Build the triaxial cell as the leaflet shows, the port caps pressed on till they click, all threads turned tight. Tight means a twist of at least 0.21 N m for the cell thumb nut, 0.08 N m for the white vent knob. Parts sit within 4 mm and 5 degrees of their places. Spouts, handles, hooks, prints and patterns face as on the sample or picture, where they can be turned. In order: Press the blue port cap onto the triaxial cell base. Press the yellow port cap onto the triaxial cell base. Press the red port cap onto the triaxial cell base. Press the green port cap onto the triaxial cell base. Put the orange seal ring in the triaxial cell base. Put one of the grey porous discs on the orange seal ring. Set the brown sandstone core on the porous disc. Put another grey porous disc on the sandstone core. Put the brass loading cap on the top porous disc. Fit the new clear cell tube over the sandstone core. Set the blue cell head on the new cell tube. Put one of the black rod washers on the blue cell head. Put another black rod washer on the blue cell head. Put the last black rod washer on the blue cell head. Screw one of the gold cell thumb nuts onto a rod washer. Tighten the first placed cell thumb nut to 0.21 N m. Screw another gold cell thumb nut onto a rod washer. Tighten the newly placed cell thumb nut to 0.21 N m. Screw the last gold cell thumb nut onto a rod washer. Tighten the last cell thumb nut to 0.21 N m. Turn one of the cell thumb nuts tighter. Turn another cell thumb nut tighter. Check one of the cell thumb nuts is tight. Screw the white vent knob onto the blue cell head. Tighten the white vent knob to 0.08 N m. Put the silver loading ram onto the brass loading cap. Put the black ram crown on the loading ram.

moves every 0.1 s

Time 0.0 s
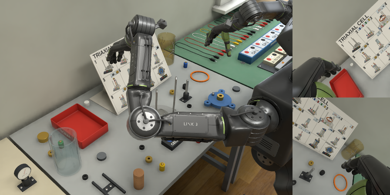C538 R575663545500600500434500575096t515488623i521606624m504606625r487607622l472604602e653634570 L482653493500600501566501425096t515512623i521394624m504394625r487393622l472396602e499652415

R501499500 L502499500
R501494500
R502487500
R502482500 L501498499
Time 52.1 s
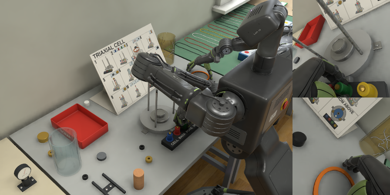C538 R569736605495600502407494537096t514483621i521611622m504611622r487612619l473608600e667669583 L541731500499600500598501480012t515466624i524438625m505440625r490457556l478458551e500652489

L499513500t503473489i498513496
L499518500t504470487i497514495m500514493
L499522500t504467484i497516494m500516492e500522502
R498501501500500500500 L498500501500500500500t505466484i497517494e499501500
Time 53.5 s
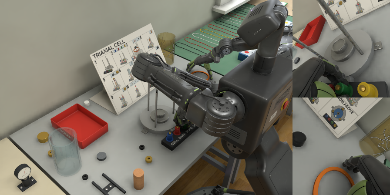C538 R569737605495600502407494537096t515482620i521610622m504611622r487612619l473608600e667669583 L541731500498600500598502480012t515467624i525439625m506440625r490457556l478458551e500653489

Rt503515505i501492503
Ri501492502
Rt502513504i501492502m500495501l499502499 Lt506464482i496515494
Rt502511503i501492502
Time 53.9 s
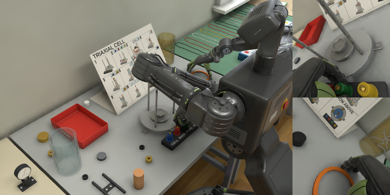C538 R569736605495600502407494537096t515484621i522602624m504607622r487612619l472609599e667669583 L541731500498600500598502480013t515466624i524438625m506440625r490457556l478458551e500653489

R500507499t501510503i501492502m500498501
Rt501509503i501492502
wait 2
R501506499
R501505499
R500504499
hold
Rt501510503m500498500
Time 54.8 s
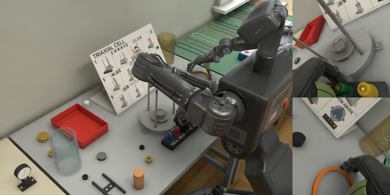C538 R569736606494600502407494537096t515485622i523601625m504605623r487612619l472610599e667669583 L541731500498600500598502480013t515466624i523438625m506440625r490457556l478458551e500653489

Rt501511503m500497500
Rm500495500
Rm500495501
R500504499
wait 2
R501503498 Lt502481494i499508498m500508497
R501502498 L498500501t500499500i500501500m500501500
R500499498 L499499501t500502500i500498500m500498500
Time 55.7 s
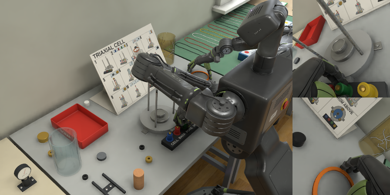C538 R569736605495600502407494537096t515486622i523600625m504602623r487612619l472610599e667669583 L540731500499600500598501480014t514468624i524438625m506440625r490457556l478458551e500653489

R500496498 L499499501t500503500i500495500m500495500
R500494499 L499499500t501509499i500490500m500490500r500501502l500501501
R500494499t501511502m500496500 L499496499t501510499i500492500m500489500r500503503l500500503
R500496499t501512503m500495500 L500490498t501507500i500496500m500494500r500502506l500501504
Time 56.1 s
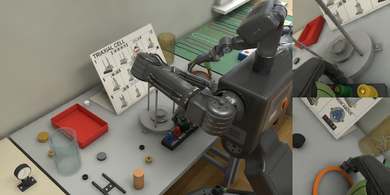C538 R569735605495600502407495537096t516487622i523601625m504601624r487612619l472610599e667669582 L540731500499600501598501480031t515476624i524430625m506430625r490459557l478459552e499652489

R500496499 L500482499t500502500m500499500r500501504l501503504
R500490499i499492502m500494501 L501469501l501502505
R499482497t500512503 L501458503t500498500r500499504e500461490
R493471488500502500500 L500452502e504446485
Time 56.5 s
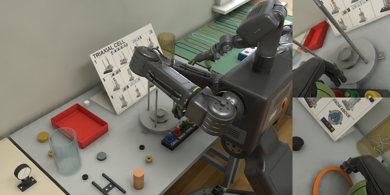C538 R569731605495600502407495537096t516487623i523601625m504600624r487612619l472610599e668668582 L541718501499600501598501481034t515478624i524429625m506429625r490459562l479461558e499642485

R487464479500505500500 L500449500499500500500r500500502l500500502e509437477
R481465470500508499500 L499449497r500500502e511436469
R477469463500510499500 L499449496r500501501e508447464
R474470461500510500500 L498449497r500501501e507455460
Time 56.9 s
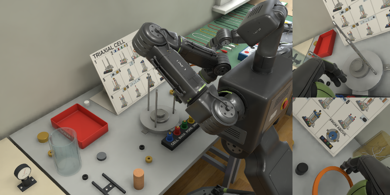C538 R562716593496600501412495547096t516487623i523601625m504600624r487612619l472610599e662668585 L541695501500600501598500481033t515477624i524429625m506429625r490459565l478461560e502616472

R474471461500510500500 L495450496500501500500e504465457
R475471462500510500500 L487455492500503500500e499473449
R476472461500510499500 L477462488499505500500e489486445
R475471461500510499500 L467474485499506500500
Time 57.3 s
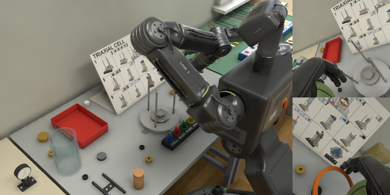C538 R551704575496600501420496560096t516487623i523601625m504600624r487612619l472610599e643670591 L536675498501600501597500476033t515477624i524429625m506429625r490460566l478461560e501604450

R474471461500510500500 L460486484500508500500
R475472462500510500500e433485500 L454496486500508500500
R476472462500510499500e437469497 L450501486500508501500
R476471462499510499500e441455490 L451505485500508501500
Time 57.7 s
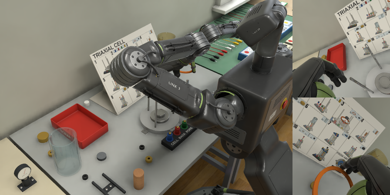C538 R540692558497600500430498571096t516487623i523601625m504600624r487612619l472610599e614663592 L516672492501600501593499464033t515477624i524429625m506429625r490460566l478461560e489616426

R476470462499511500500e446448483 L452509482500508500500
R476471462500511500500e451445476 L454512479500507500500
R476471462500510500500e458443469 L456515476500507501500
R476471463500510500500e465443463 L460519474500508501500
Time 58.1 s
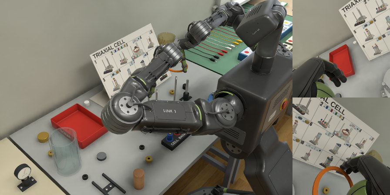C538 R529680540498600499442499581096t516487623i523601625m504600624r487612619l472610599e592639582 L495678483502600501589499454033t515477624i524429625m506429625r490460566l478461560e486636402

R477471463499510500500e471446457 L465522472500508501500
R477471462499510500500e475448451 L471526473500509501500
R477477463500510500500e478454447 L476530475500509500500
R478496466500509501500e477472452 L479532480500509500500
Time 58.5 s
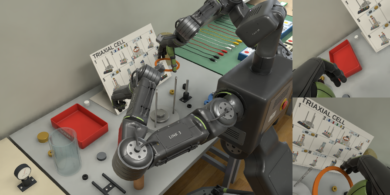C538 R519669523499600499455501589096t516487623i523601625m504600624r487612619l472610599e581616560 L481690471502600501582499443033t515477624i524429625m506429625r490460566l478461560e494654381

R481518471500508501500e473496464 L480534484500509501500
R489537483e475513481 L478534488500509501500
R497548494499502500500e478528499 L476534490500509500500
R501552500e478544511 L473534492500509500500
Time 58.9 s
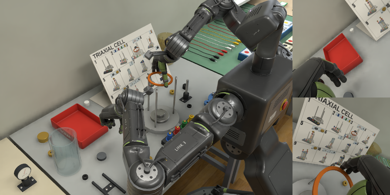C538 R513684514499600499462501593096t516487623i523601625m504600624r487612619l472610599e571620552 L471706464502600501573499432033t515477624i524429625m506429625r490460566l478461560e502662373

R501553501e479550512 L471534492500508500500
R501553500500499501500e482553509 L470533492500508500500
R502552499e485558507 L472531493501508501500
R502550499e489564506 L482525496501505501500
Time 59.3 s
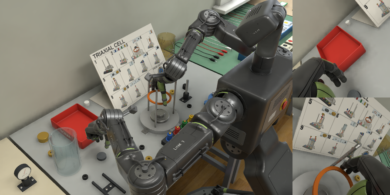C538 R513707514499600498462501593096t516487623i523601625m504600624r487612619l472610599e563644556 L457721461501600501564500423033t515477624i524429625m506429625r490460566l478461560e502663373

R502546499e493560502 L493516498
R502535500e497542500 L499507500e499500500
R502523500e500526500 L501501500500500500500
R502510500e500513499
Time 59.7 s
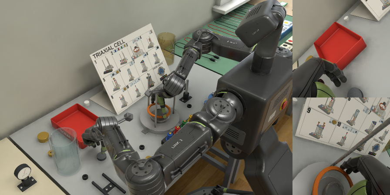C538 R513723514499600498462501593096t516487623i523601625m504600624r487612619l472610599e562663558 L455726460501600501563500422033t515477624i524429625m506429625r490460566l478461560e501662374

Re499504498
hold
hold
hold
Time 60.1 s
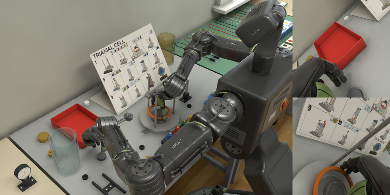C538 R513724514499600498463501593096t516487623i523601625m504600624r487612619l472610599e562664558 L455726460501600501563500422033t515477624i524429625m506429625r490460566l478461560e501662374

hold
R502499501 L503498500
R503499501
hold
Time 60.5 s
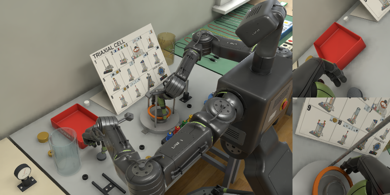C538 R514724514499600498463501593096t516487623i523601625m504600624r487612619l472610599e562664558 L455725460501600501563500422033t515477624i524429625m506429625r490460566l478461560e501662374

L502498500
hold
hold
R502498500 L502505500500501501500t500509500i500491500m500491500
R503499499500500499500 L503511500
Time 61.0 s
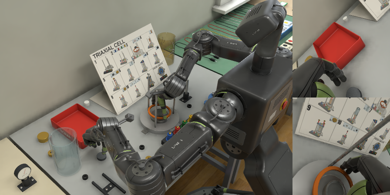C538 R514724514499600498463501593096t516487623i523601625m504600624r487612619l472610599e562664558 L456727460500600501562501422041t515481624i524425625m506425625r490460566l478461560e502662374

R503504499e499506498 L503517499
R502509499e500514498 L502520499
R502511500e501516499 L502517500
R501511500e501516498 L502511501
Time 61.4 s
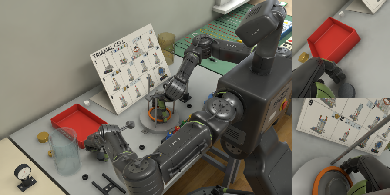C538 R514728514500600498463502593096t516487623i523601625m504600624r487612619l472610599e562668558 L456735460500600501562500422051t515486624i524420625m506420625r490460566l478461560e500662375

R502511500e501515498
R502508500e501512498 L501500500
R502505501e501508499
hold
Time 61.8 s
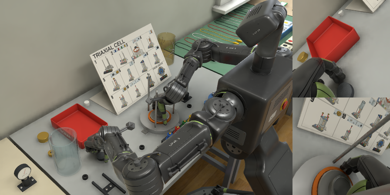C538 R514730514499600499463501593096t517487623i523600625m504598624r487612619l472610599e563673558 L456736460500600501562501422051t515486624i524420625m506420625r490460566l478461560e500662375

R501503501
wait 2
Rm500496501
Rm500495500
Rm500494500 L500499501
hold
